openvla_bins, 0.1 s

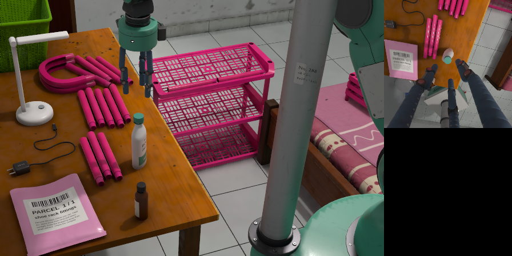R -147 -112 1591, -5 80 60, 21 -58 79, 55. Camera 1131, 4 -80 -59

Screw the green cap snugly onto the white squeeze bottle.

128 125 126 128 128 128 110
